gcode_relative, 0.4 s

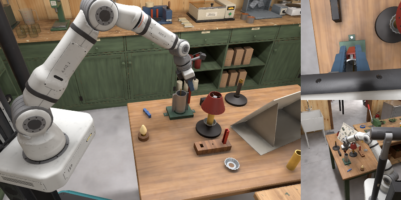R 565 446 159, 31 14 -94, 38 -92 -1, 16. Base. Camera 571 -443 735, -18 78 -60, 98 22 -1

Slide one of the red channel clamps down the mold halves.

G91 G1 X-0.1 Y0.3 Z-41.0 A0.0 B0.0 C0.0 S7.6
